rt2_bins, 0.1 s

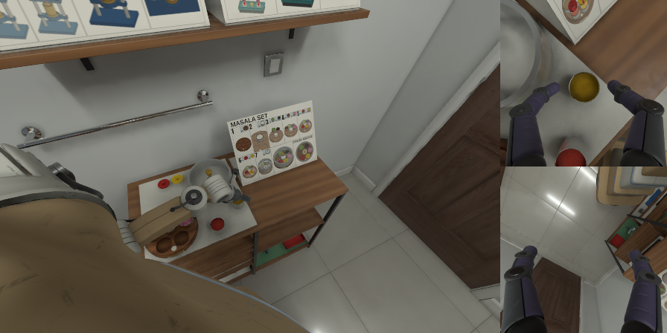R 302 -399 467, 0 0 -100, 0 100 0, 126, tips 0 -74 146, 0 74 147. L 408 323 84, 49 11 -87, 21 -98 0, 67, tips 0 42 146, 0 -42 147. Base. Head 33 49. Camera 79 42 757, 55 36 -76, 55 -84 0

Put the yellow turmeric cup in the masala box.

0 128 128 128 128 128 128 0 128 128 128 128 128 128 128 128 125 128 128 128 119 128 128 128 128 128 128 128 128 128 128 128
